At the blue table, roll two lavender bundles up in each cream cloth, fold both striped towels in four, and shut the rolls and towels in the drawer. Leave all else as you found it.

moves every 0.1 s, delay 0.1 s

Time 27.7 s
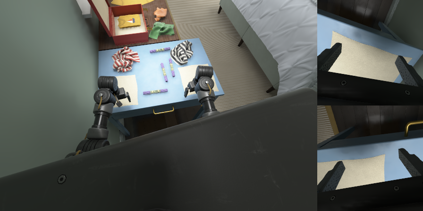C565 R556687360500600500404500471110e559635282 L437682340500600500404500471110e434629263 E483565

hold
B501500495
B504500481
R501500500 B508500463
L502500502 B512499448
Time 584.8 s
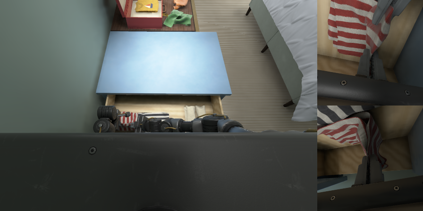C566 R449704307419556518485510402003e555628284 L434702308500600500499500400005e432637230 E500566

R501504497
hold
hold
hold
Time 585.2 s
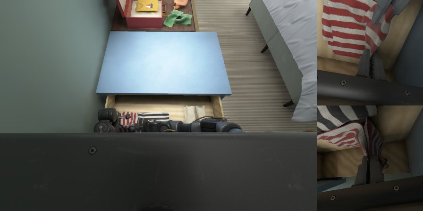C566 R449705307419556518485510402003e555628283 L434704307500600500499500400005e432637230 E500566

hold
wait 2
R500500500500500500514
hold
hold
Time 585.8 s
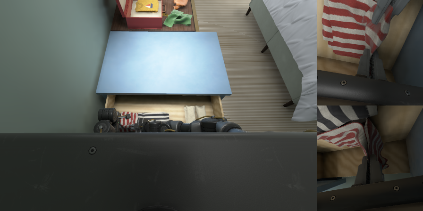C566 R449705307420557518485510402013e555628283 L434703307500600500499500400005e432637230 E500566

hold
R500499500500500500517
hold
R500500500
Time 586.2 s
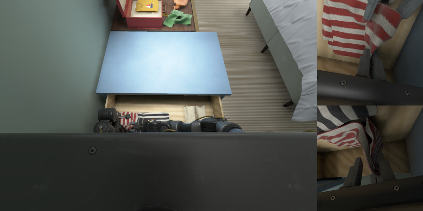C566 R449705307420557518485510402034e555628283 L434704307500600500499500400005e432637230 E500566

hold
R504497499 L500500499499500501500
R512492499 L500502498498500501500
R519488500 L500503497498500500500
R520486499 L501503497498500500500
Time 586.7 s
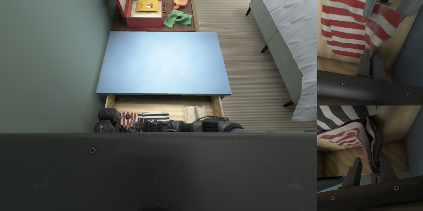C566 R453703306420557518485510402034e561628284 L434704306499600499499499400005e431637230 E500566

R520486499 L501503497497500500500
R520486498 L500503497497500500500
R518486499500500499500e525494508 L499504496496500500500
R517485500500500497500 L500506493495500500500
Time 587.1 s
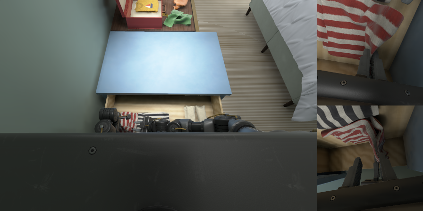C566 R461698306420557518485510402034e572627286 L434705305499600495499495400005e431637231 E500566

R516483501501500495500 L500508492493500500500
R516483500501501494500 L500509491492500500500
R516483500501501494500 L500509491492500500500
R516484500500501494500 L500509491492500500500
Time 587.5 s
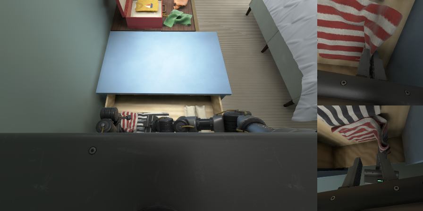C566 R467691306424562520485512402034e580623289 L434709301499599485499485401005e431638234 E500566

R516484501501501494500 L500509491492500500500
R516484501501501494500 L500509491492500500500
R514486500500500494500 L500510491492500500500
R510490500500500495500 L500511491492500500500
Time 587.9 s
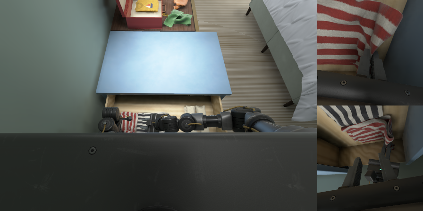C566 R474684306430568521485515402034e586620292 L434712298499597474499474403005e432638238 E500566

R507493500500500496500 L500513491491500500500
R505494500500500497500 L499513490491500500500
R504496500500500497500 L500510493494500500500
R502498500 L500505496497500500500
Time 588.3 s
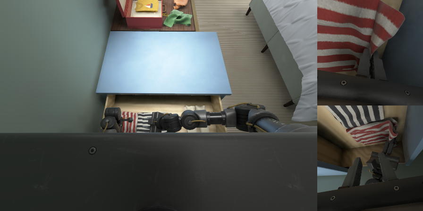C566 R477681306434572521485515402034e587618294 L434718294499593462499462407005e432638243 E500566

hold
hold
hold
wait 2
L500500499499500500506
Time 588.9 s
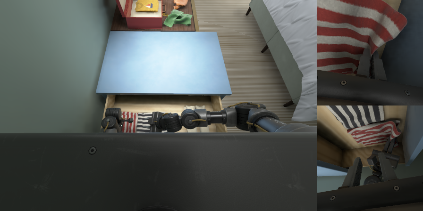C566 R477681306435573521486516402034e587618294 L434718294499592461499461408005e432638243 E500566

L500500498498500500517
L500501498497500500500
L500501498497500500500
L500500497497500500500
